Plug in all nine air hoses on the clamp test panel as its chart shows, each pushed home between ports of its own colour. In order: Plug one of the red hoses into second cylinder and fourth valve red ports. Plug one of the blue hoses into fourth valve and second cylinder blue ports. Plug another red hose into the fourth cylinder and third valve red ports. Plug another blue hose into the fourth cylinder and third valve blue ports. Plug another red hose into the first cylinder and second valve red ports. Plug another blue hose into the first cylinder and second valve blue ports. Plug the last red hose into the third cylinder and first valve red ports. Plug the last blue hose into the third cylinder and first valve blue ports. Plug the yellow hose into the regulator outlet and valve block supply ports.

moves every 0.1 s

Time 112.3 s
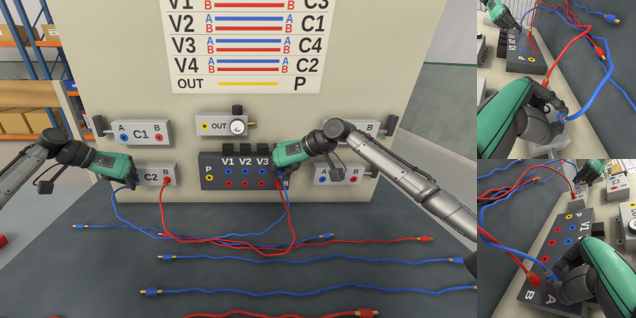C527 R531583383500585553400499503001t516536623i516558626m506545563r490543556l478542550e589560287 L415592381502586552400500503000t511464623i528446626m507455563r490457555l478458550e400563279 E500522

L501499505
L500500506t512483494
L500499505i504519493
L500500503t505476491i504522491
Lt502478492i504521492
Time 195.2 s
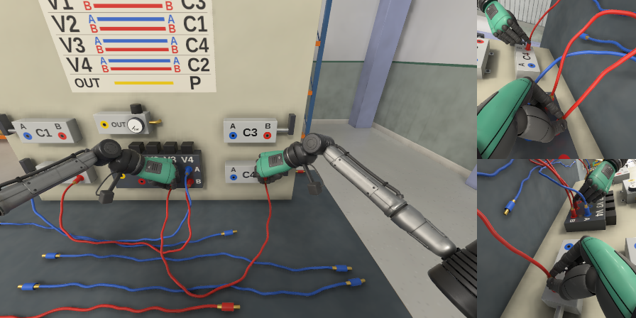C527 R520591384499583556400500499000t515538625i517555626m506544571r490541562l479540556e581568288 L445596382500582557400500499000t516464625i516447626m506456569r490459562l478460556e396554278 E500522

R500500499 L500500499
Li501509497m500500501r500500501l501500501
R500499500 L500499500
hold
R500500499
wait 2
Rt500507498i501492497r500500501 L500501499t499492498i501507498m500500501r500500501
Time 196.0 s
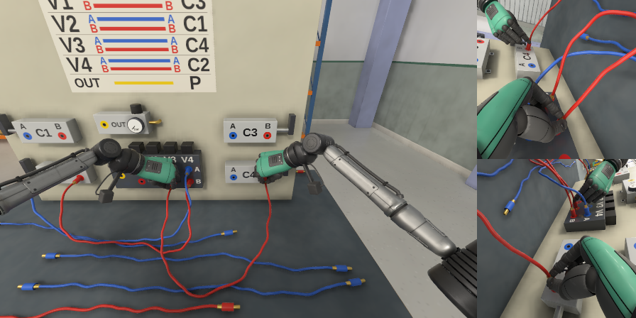C527 R520591384499583556400500499000t515538625i517554626m506544571r490541562l479540556e581568288 L445596382500582557400500499000t516464625i516447626m506456570r490459563l479460557e396554278 E500522

Rt500500499i500500499m500500502r500500502l500500502 L500503498t499499499i500499499m500500502r500500502l500500502
Rt500493500i499508500m500500503l500499503 L500504499t499505499i499491499m500500504
Rt500491500i499510499m500500503r500500502 L500503499499500500500t499507499i498486500r500500502
Rt500491500i499510499r500500502 Lt500507500i499485499l500500501
Rt500496500i499505500 Lt500504500i499494499r500501501
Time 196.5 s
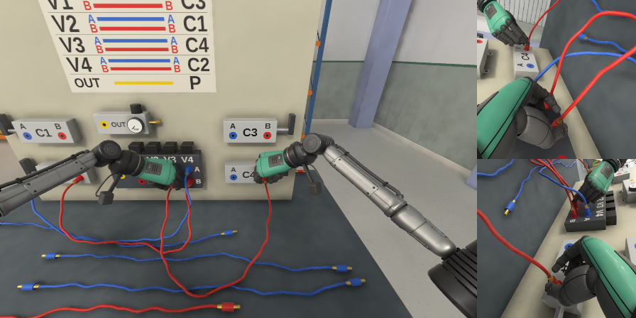C527 R520591384499583556400500499009t515530624i516563625m506544574r490541565l478539559e581568287 L445597381500583556400500499009t515470624i515435626m506456574r490459565l479461559e396554278 E500522

hold
Li500503500l500500501
Rr500499500
hold
L500500499
L499501498
L498501498
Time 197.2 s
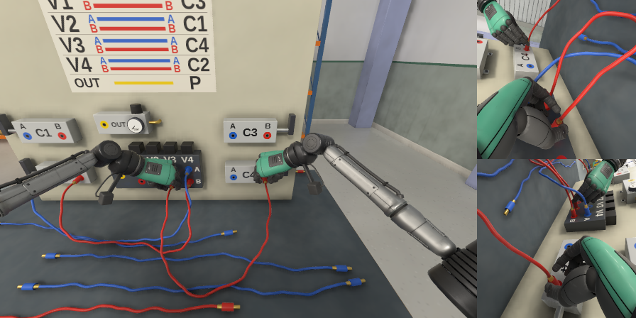C527 R520591384499583556400500499011t515529624i515565626m506544574r490540566l478539559e581568288 L445597381500583556400500499011t515472624i515435625m506456574r490460566l479461560e396554278 E500522

hold
L500500499
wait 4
L500500500
R500500500
L500500500
hold
hold
L500499500t500498500i500504500
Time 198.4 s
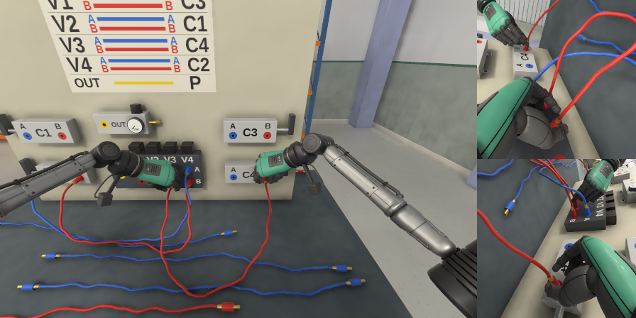C527 R520591384499583556400500499011t515529624i515565626m506544574r490540566l478539559e581568288 L445598381500583556400500499011t515472624i515436625m506456574r490460566l479461560e395555277 E500522

L500498501t500496500i501505500
L500497501i501505500
Lt500496500i501506500
Lt500497500i500505500
Lt500497500i500506500
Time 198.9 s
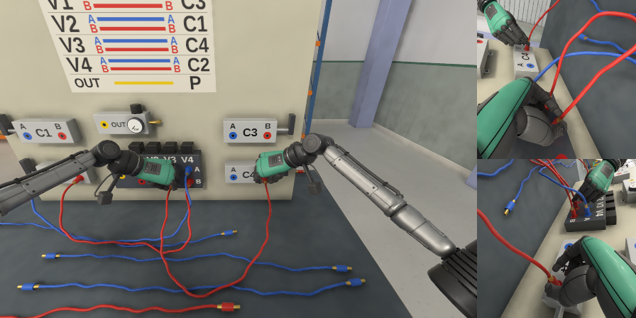C527 R520591384499583556400500499011t515529624i515565626m506544574r490540566l478539559e581568288 L445597381500583556400500499001t515466624i516443626m506456574r490460566l479461560e396554278 E500522

Lt500497500i501506499
L500499501t500496500i500501499
L499499505t500499500i501503499
L499500508t501486495i503517494m500500498r500500499l500500499
L499500509t503474488i506530486m500500497r500500497l500500497
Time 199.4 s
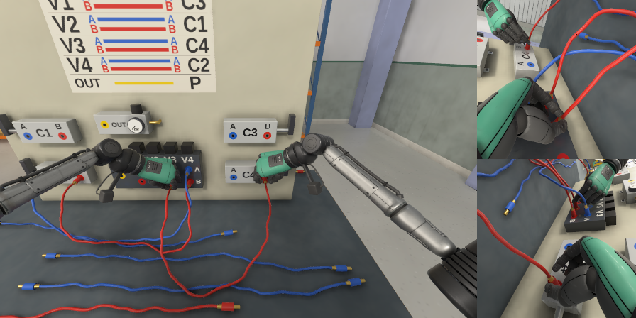C527 R520591384499583556400500499011t515529624i515565626m506544574r490540566l478539559e581568288 L445597383500583556400500500000t517464624i517446626m506456573r490460565l478461559e397555279 E500522

R500500501499500500500 L498500509t503464481i507538477m500500497l501500497
L496500511t503465482m500500497r500500497
L495501513m500500497r500500497l501499498
L496501513t503465482m500500497l500500498
L496501512m500500497r500500497l500500498
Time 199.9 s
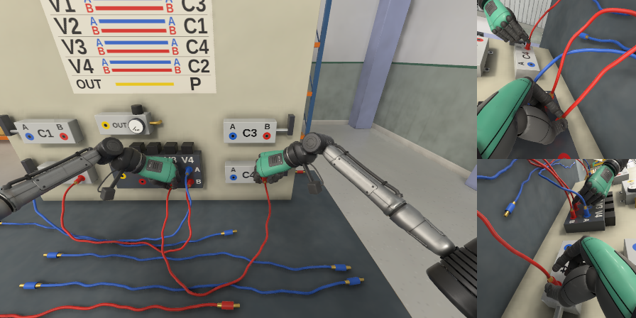C527 R520591384499583556400500499011t515529624i515565626m506544574r490540566l478539559e581568289 L445597385500584555400500500000t518464624i517447626m506456568r491460561l479460555e399555282 E500522

Lt502465482i507538478m500500497r500500497l500500498
hold
Li507538477m500500497r499499498l500499498
L496502506t502464481i507539476m500500497l500499498
L497502502
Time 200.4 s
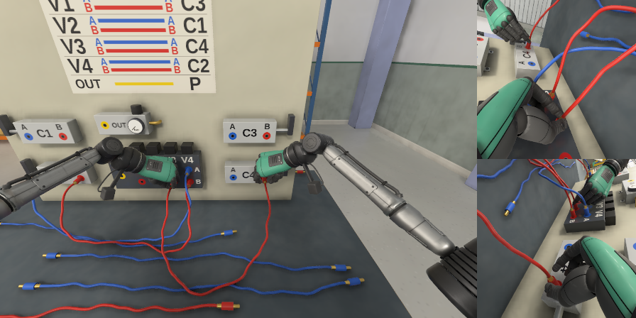C527 R520591384499583556400500499011t515529624i515565626m506544574r490540566l478539559e580568289 L444597385500583556400500500000t517463624i517447626m506456564r490459558l478459552e399555282 E500522

L498502499m500499498r500499499l500499498
L499501497
L499501496
Li508539476r500498499
hold
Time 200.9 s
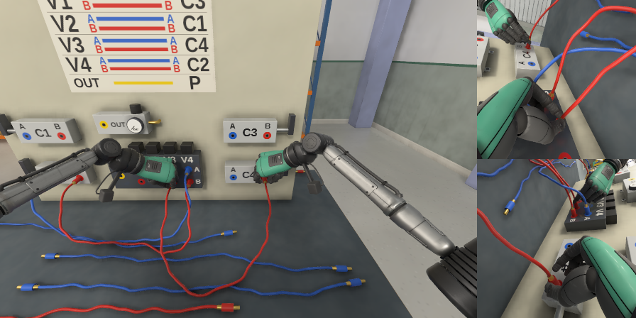C527 R520592384499583556400500499011t515529624i515565626m506544574r490540566l478539559e581568288 L444596383500583556400500499000t514462623i516447626m506455562r490457556l478458551e397555279 E500522

hold
R499501499 L500501499t505466482i508538477
L500500499t504476490i505527487m500501503r500501502l500501501
R500497497 L499496497t502495498i501505496m500501506r500502506l501502505
R500492495 L497490494t501508501i499490500m500503509r500501506l501503506
R500489494501504500500 L492479491t501509501i499488499m500501508r500501504l501502507
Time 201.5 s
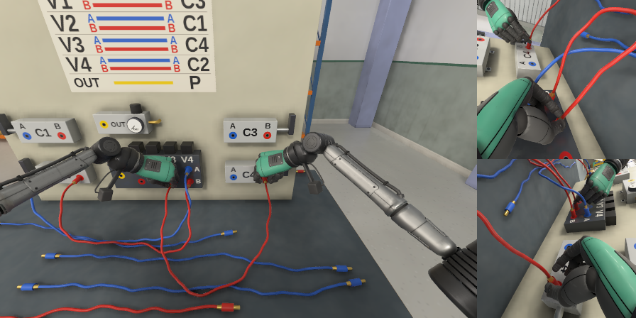C527 R520591383499583555400500499011t515529624i515565626m506544574r490540566l478539559e582568287 L444595382500583556400500499000t515463623i516445625m506457568r490459561l479461555e396554278 E500522

R499488494501509500500 L483473490500498500500t500511501i498487499m500500502r500500502
R499488494501513500500 L470480493500491500500t500505501i499495500m500500502r500500502e483488486
R499488495501515500500 L459492498500485500500t500501500m500499502r500500502e481489481
R499489496501516500500 L454500502501482500500m500500502r500500502e483494481
R498488495500516500500 L453504502501481501500m500499502
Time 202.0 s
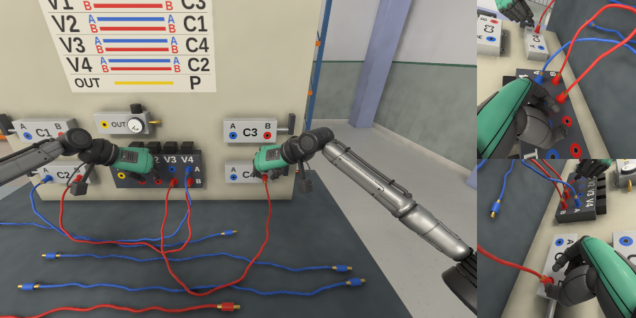C527 R520584380512582556402499522011t515529624i515565626m506544574r490540566l478539559e585567286 L427587380489582556402500481011t515472624i515434625m507457573r490459564l479461559e388549271 E500522

R498488494500515499500 L453504500501480501500i500501500r500501502
R498488493501515499500 L453500498501481500500
R498489492501516500500 L454495496501481500500
R498490491501516500500 L455490494501481501500
R499491490501516499500 L456486492501481501500
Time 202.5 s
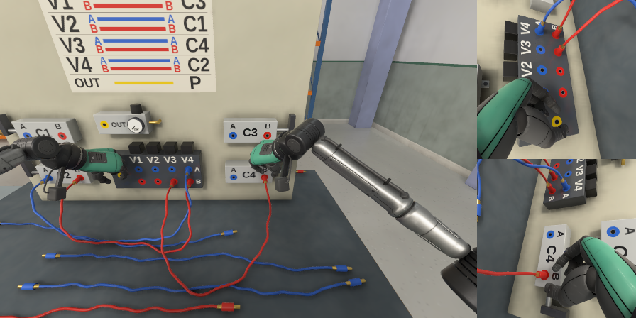C527 R520579377528582551413499549011t515529624i515565626m506544574r490540566l478539559e584566287 L402587379470581549415500448011t515471624i515435625m507456575r490460566l479461559e382547262 E500522

R499493490501516499500 L456485490501481501500
R498495489501516499500 L457486490501481501500
R498497488500515499500 L456487490500481500500
R498497488500515499500 L455490491500481500500
R499498488501516499500 L454493492501480501500e496493492
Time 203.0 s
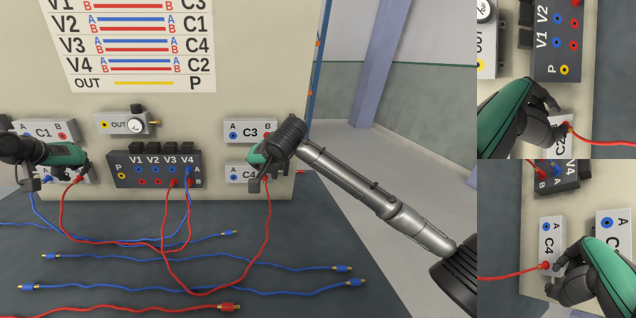C527 R520576371541581542428500570011t515529624i515565626m506544574r490540566l478539559e581566289 L380580374455581538435500424011t515471624i515435625m507456575r490460566l479461559e377545255 E500522

R498497488501516499500 L454497493501481501500
R498495489501516500500 L453501494501481501500
R499494490501516500500 L454506495501481501500
R499493490500516499500 L454508496501481501500
R499494490500515499500 L454509497500481501500
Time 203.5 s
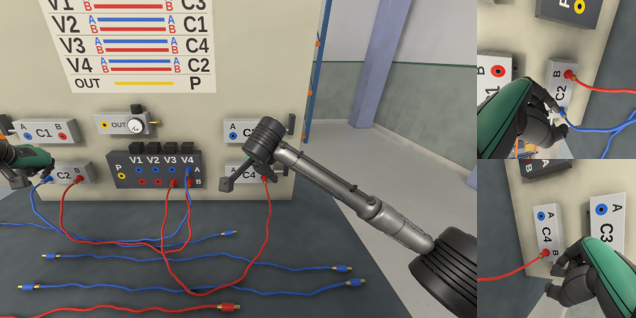C527 R520574364553580528454499589011t515529624i515565626m506544574r490540566l478539559e574566291 L352581369443580520469501405011t515471624i515435625m507456575r490460566l479461559e377544254 E500522

R498496489501515499500 L455510497500481501500
R499499490501514499500 L459510497501483501500
R499501492500512499500 L464509498501485501500
R500502494500510499500 L473507499501489501500
R500503496500507500500 L482504499500492501500
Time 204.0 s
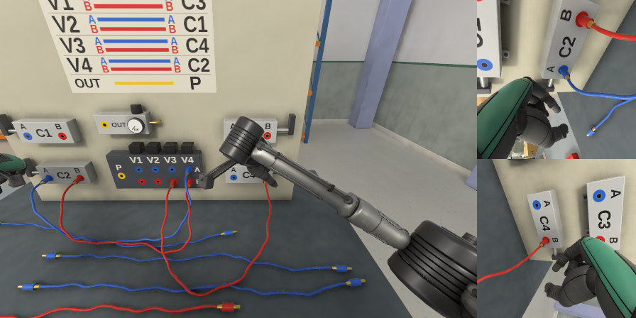C527 R519574359559579516476498597011t515529624i515565626m506544574r490540566l478539559e568565293 L331586368439579503497502400011t515471624i515435625m507456575r490460566l479461559e381546261 E500522

L491502499
R500500499500501500500
hold
R500500499
B500501500
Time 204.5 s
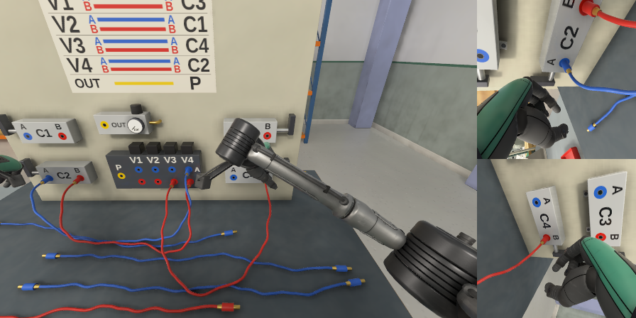C527 R519574358559579514479498598011t515529624i515565626m506544574r490540566l478539559e567565293 L329586367439579501501502400011t515471624i515435625m507456575r490460566l479461559e382546262 E500522

B501508500
B502520500
B503532501
B504541501
B504546501
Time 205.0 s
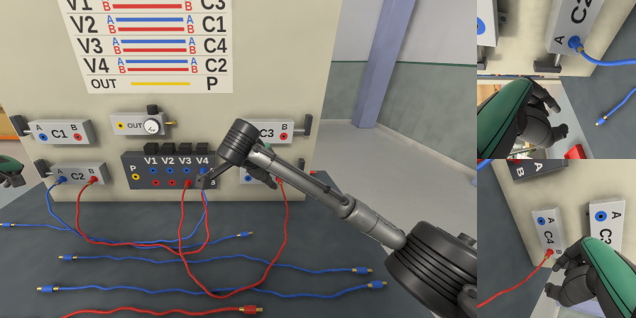C527 R519574358559579514479498598011t515529624i515565626m506544574r490540566l478539559e570565293 L329587367439579501501502400011t515471624i515435625m507456575r490460566l479461559e384546262 E500522

B504545501
B504538501
B503527501
B501514500
hold
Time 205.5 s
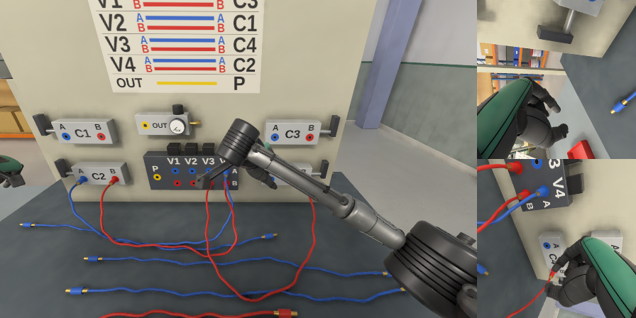C527 R520574358560579514479498598011t515529624i515565626m506544574r490540566l478539559e568565293 L329587367439579501501502400011t515471624i515435625m507456575r490460566l479461559e383546262 E500522

hold
hold
hold
hold
hold
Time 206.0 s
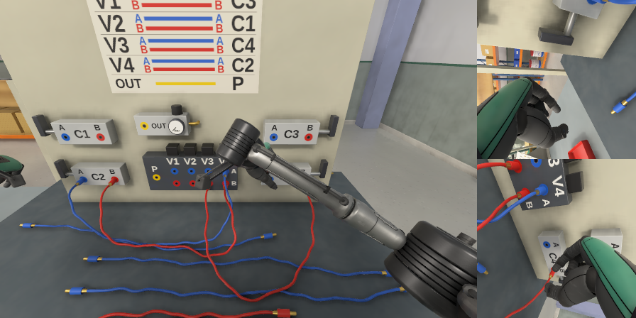C527 R519574358559579514479498598011t515529624i515565626m506544574r490540566l478539559e567565293 L329587367439579501501502400011t515471624i515435625m507456575r490460566l479461559e382546262 E500522

hold
hold
hold
hold
R499511499 L500507500
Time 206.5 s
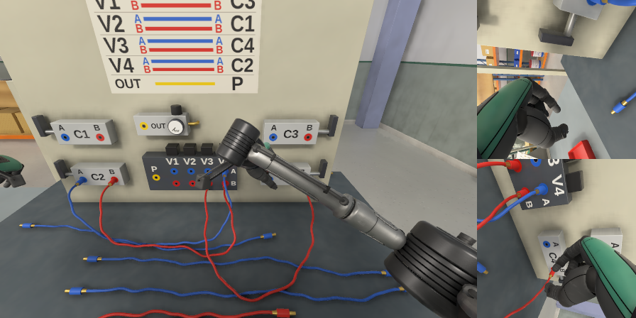C527 R519574358559579514479498598011t515529624i515565626m506544574r490540566l478539559e567565293 L329587367439579501501502400011t515471624i515435625m507456575r490460566l479461559e382546262 E500522

R499523499 L502515500
R500534499 L503522500
R500540499 L504525501
R499544499 L503528500
R499543499 L502528500
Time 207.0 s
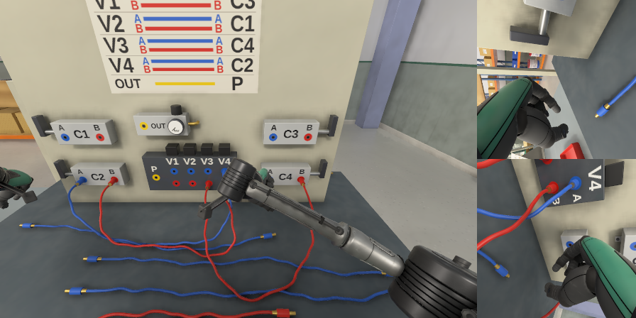C527 R519594358559579514480498598011t515529624i515565626m506544574r490540566l478539559e568573289 L330600367439579501501502400011t515471624i515435625m507456575r490460566l479461559e382550263 E500522

R499540498 L501525500
R500534499e502510494 L501522500
R500526500 L500517500
R500518500 L500511500
R500509499 L500506499
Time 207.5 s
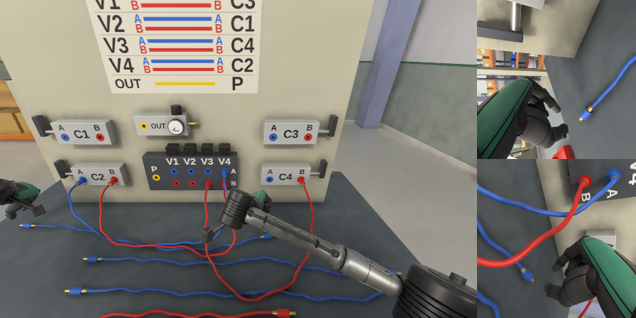C527 R519609358559579514480498598011t515529624i515565626m506544574r490540566l478539559e569579286 L331609367439579501501502400011t515471624i515435625m507456575r490460566l479461559e384554264 E500522

hold
L500499500
hold
R501502500 L501501501
R502510500500499500500 L501510501500502500500
R502520499 L500520501500504500500
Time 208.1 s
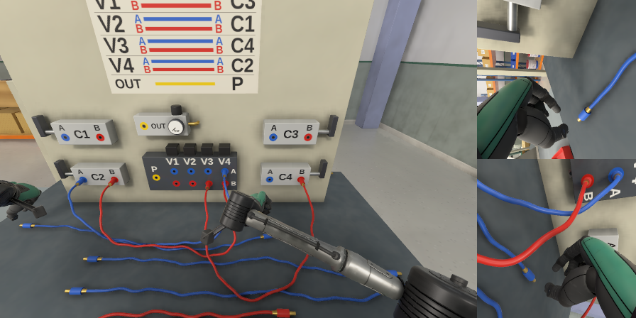C527 R519611358559579514479498598011t515529624i515565626m506544574r490540566l478539559e570580285 L331611368439579502500502400011t515471624i515435625m507456575r490460566l479461559e384554265 E500522

R502527499500499500500 L500528501500503500500
R501529500 L501530501
R500522500500499500500 L500523500500501500500
R500512500 L500512500
L500504499
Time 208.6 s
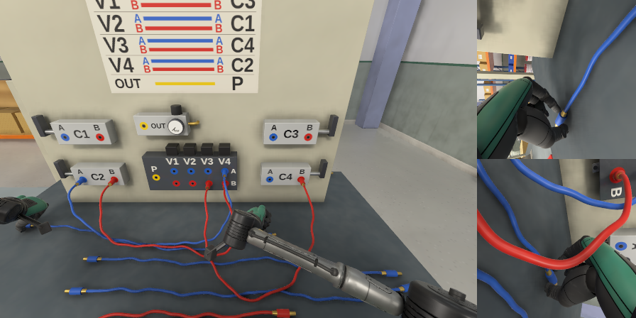C527 R519623357559579515477498597011t515529624i515565626m506544574r490540566l478539559e570584282 L331623368439579504496502400011t515472624i515435625m507456575r490460566l479461559e388560268 E500522

R500501499
hold
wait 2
Lt502500500
R501501500t501505500i501493500 L500501500t501496500i500505500
L500502501
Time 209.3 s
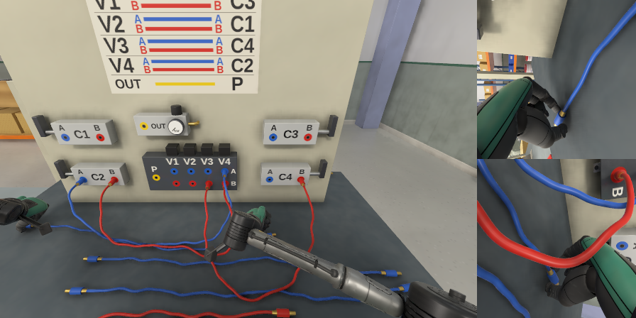C527 R519623358559579515477498597008t514531624i515563626m506544574r490540566l478539559e570584283 L331623368439579504496502400008t514470624i515437626m507456575r490460566l479461559e388560268 E500522

R501502500i501493500 L501503501t501496500i501506500
Rt500505500i501492499 Lt501496500i501507500
Rt501504499i501493498 L500503500t501496500i501507499
Rt502514496i503483494m500500498r500501498l501501498 Lt501498500i501508499
Rt503523491i505475489m500500497r500500497 Lt501492498i502513496m500500499r500500499
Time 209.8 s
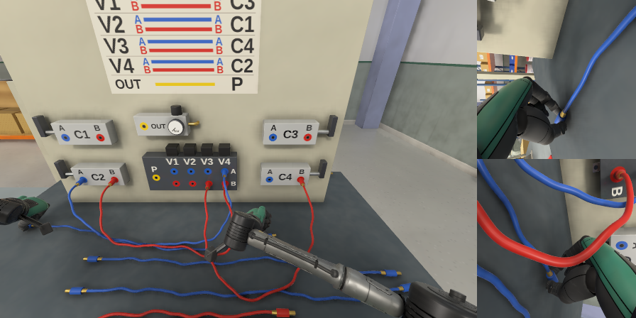C527 R519623358559579516477497597003t515534625i516559626m506544574r490540565l479539559e570584283 L331623369439579504496502400004t514467625i515440627m507456575r490460566l479461559e388560268 E500522

Rt503527489i505473487m500500497l501501497 Lt503482493i504522491m500500497r500500497l500499498
Rt504527489i506472487m500500497r500500497 Lt504473488i506529486l501500497
Rm500500497r500500497l500500498 Li505527487m500500497r500500497l501500497
Rm500500497l500500498 Li505528487m500500497r500500497l501499497
R500501500t505534483i507465481m500500497r500500497l500500498 L500502499t505467484i508535481m500500497l500500498
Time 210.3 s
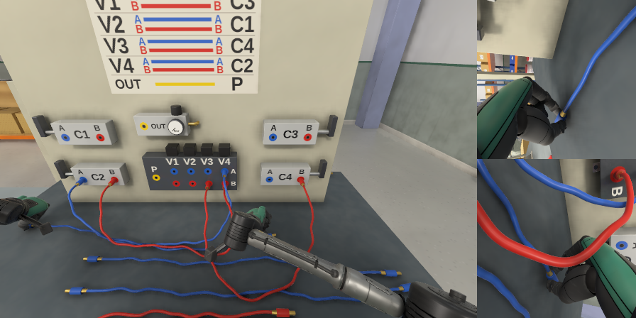C527 R519623358559579516477497597001t514535624i516558626m506544569r491540561l479540555e570584283 L331623369439579504496503400001t515465624i516442626m507456570r491460562l479461555e388560268 E500522

Rt506535482i508464480m500500497l500501498 L500502499t505466483i508537479m500500497r500500497l500500498
R500499500t506536482i508463479m500500497r500501497l500501498 L500500499t505465483m500500497r500500497l500500498
R500497500t506535482m500500497l500501498 L500498499t505465482m500500497l500499498
R500496500t505532484i507466481m500500497l500501498 L501496497
R500495500t504525489i505473487m500500497r499501498l500501498 L503493492t504471487i506531484m500500497r499499498l500499498
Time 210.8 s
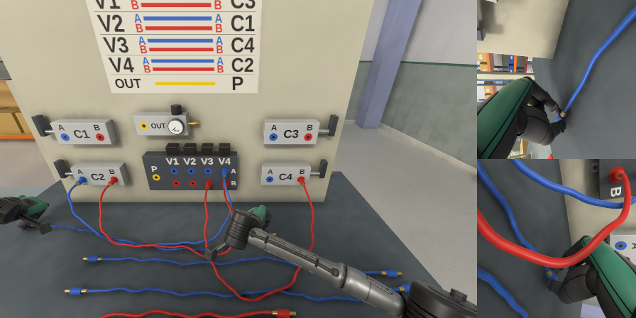C527 R520622357559579515477498597001t515536624i516558626m507544564r491541557l478542552e570584282 L331622367439579504496502400001t514465624i516442626m507456566r491460558l479460553e387559266 E500522

R501492499500499500500t503517494i504480492 L507486485t503479492i504524490m500500497
R500487499500497500500t503516494i503481492m500501498 L513477478t503484494i504519492r500499498
R500483498500494500500m500501499r500502499 L515471470500503500500t503482493i503521491m500499498r500499499l500499499
R500482497499490500500e515492501 L513469461500509499500t504478492i502525489r500498499
R501482496499488500500e519491500 L509471454499513499500t505474489i501528486
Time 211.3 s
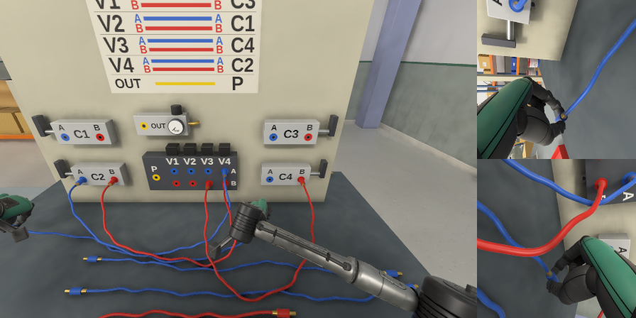C527 R520614357557579521467499594002t514534624i516558626m507545562r490543555l478542551e574582283 L338610352440579509488502401001t513465624i518442626m507455563r490458556l478459551e375551246 E500522

R501481495499488500500 L506474450499514499500t507471487i502531484
R501481494499487501500 L511477451499516499500t508467484i507533482
R502480492499486501500 L521478454498517499500t507464482i508536480
R502479490499485501500 L532478459498518499500e502479450
R502479487499485500500t504520493i504480492m500500501 L539478465499519499500e505484456
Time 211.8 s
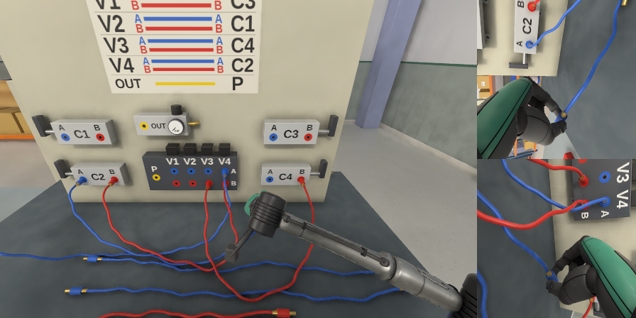C527 R520605354550580533446499584002t515534624i516558626m507545562r490543555l478542551e585578281 L346599331444579523462500407001t515465624i516443626m507455562r490457556l478458551e371537217 E500522

R503482485499485500500 L543480471499519498500
R503485484499486501500 L547483477498517499500
R502487485499487501500t504523491i499476489 L550484482498516499500
R502487486499488500500t504517494i497481492 L552485486499515499500
R502487487499489500500t506517494 L552486488499514499500
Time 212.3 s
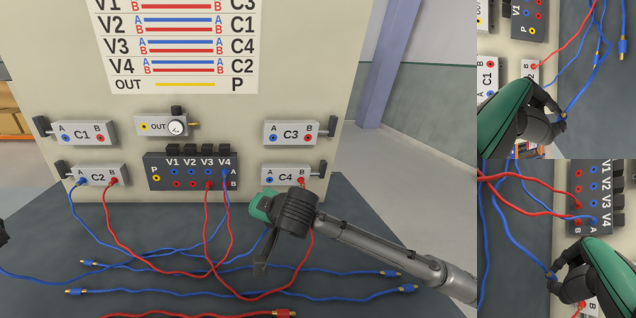C527 R521596346539580544425500566002t514535624i519558626m507545563r490543555l478542551e595574277 L374589319455580539435499424001t515465624i516443626m507455562r490457556l478458551e375531202 E500522

R502487488499489501500 L553487489499514499500e504499490
R502486490499489501500 L553487490499514499500e502503492
R502486491499489500500 L554487491499514499500
R502485491499489500500t503519493i501479491 L554486493499514499500
R503486492498489500500t502518494i500481492 L554487493499514499500
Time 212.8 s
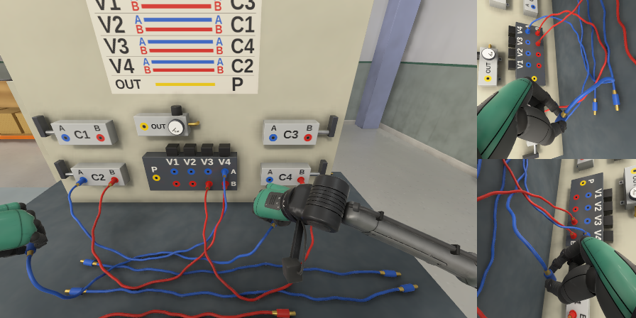C527 R521590341530581550414500552002t518535624i521558626m507545563r490543555l478542551e602570273 L400583314465581546419499441001t515465624i516443626m507455562r490457556l478458551e376531199 E500522

R504484494499489501500i498480492 L554487494499513499500
R504483496499489501500t504519493i497478490 L554487494499513499500t506467484i507533482
R505483497499489500500t504518494i503482493 L553487495499514499500t505470486i506530485
R505483498499489500500t502520493i503480493 L553487498499514499500t504477491i504523490m500500499r500499499l500499500
R504484501499489501500t501524490i505477490 L541491500499511499500t503483494i503518493
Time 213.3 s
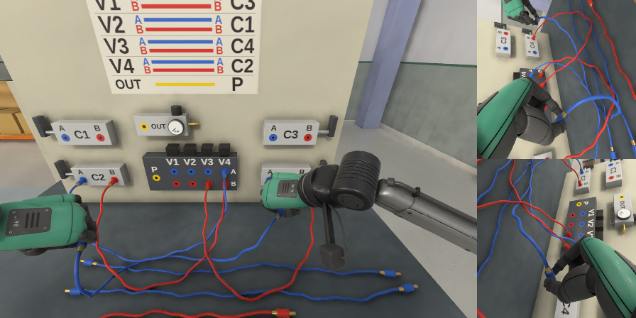C527 R523581339519582554406501533002t520535624i516558626m507545563r490543555l478542551e608564270 L429576312478582552407499463002t515465624i516442626m507455562r490457556l478458550e373533209 E500522

R505485506499489501500t499517494i503482493 L520496501
R504489507499491501500i504481492 L504499501500501499500t504482494m500500501
Rt498517494 L499499500
R500498500500499500500
hold
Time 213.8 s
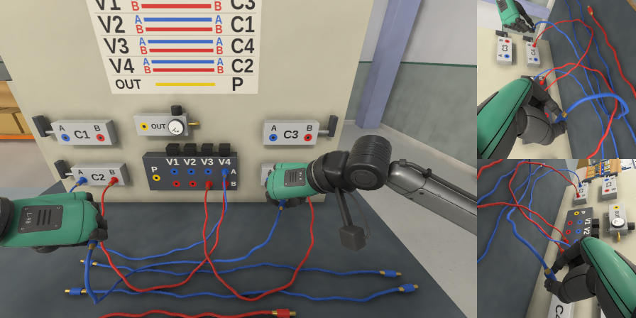C527 R524576341512582555402500521002t518535624i518559626m507545563r490543555l478542551e609562269 L434575312481583553406500467002t515466624i516442626m507455563r490457555l478458550e372534212 E500522

hold
hold
hold
hold
hold
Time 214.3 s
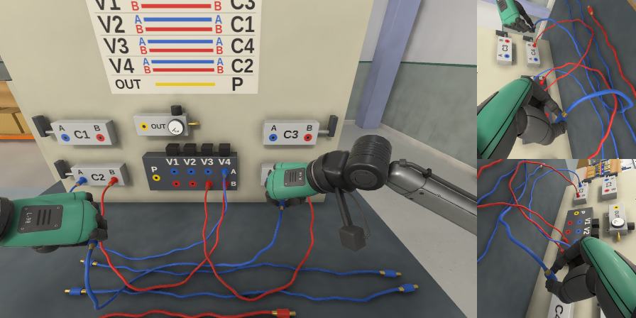C527 R524576341512582555402500521002t517535624i518558626m507545563r490543555l478542551e609562269 L434575312481583553406500467002t516466624i516442626m507455563r490457555l478458550e372534212 E500522

hold
hold
hold
hold
hold
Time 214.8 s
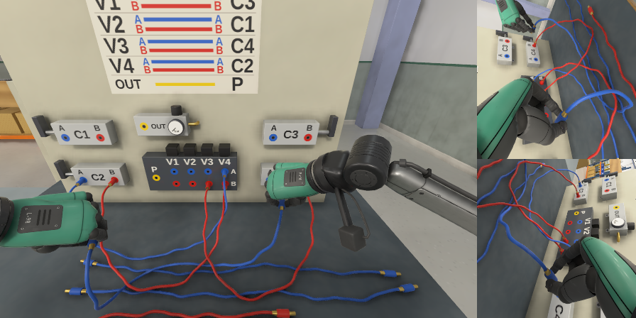C527 R524576341512582555402500521002t516535624i518558626m507545563r490543555l478542551e609562269 L434575312481583553406500467002t516466624i516442626m507455563r490457555l478458550e372534212 E500522

hold
hold
Lt502481493r499500500
hold
hold
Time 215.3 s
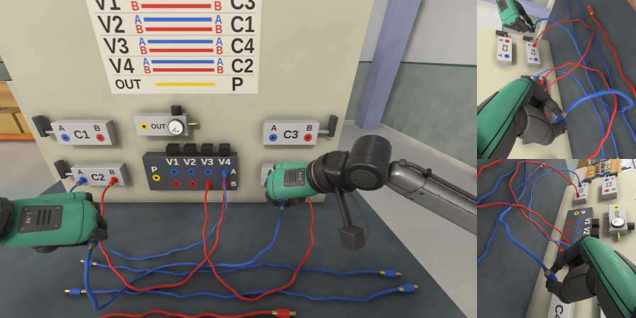C527 R524576341512582555402500521002t516535624i518558626m507545563r490543555l478542551e609562269 L434575312481583553406500467002t515466624i516442626m507455563r489457555l478458550e372534212 E500522

Rt503517494
hold
hold
hold
hold
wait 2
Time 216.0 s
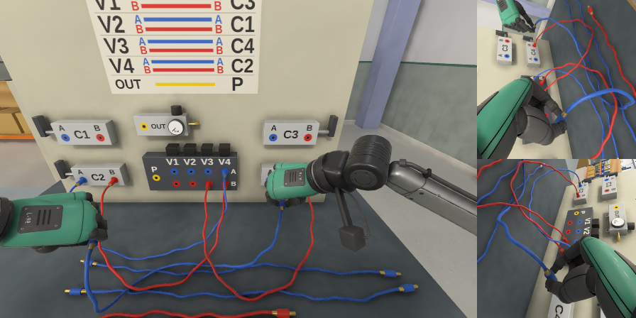C527 R524576341512582555402500521002t517535624i518558626m507545563r490543555l478542551e609562269 L434575312481583553406500467002t515466624i516442626m507455563r489457555l478458550e372534212 E500522

hold
hold
hold
hold
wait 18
R503493498500499500500 L508494504500501500500
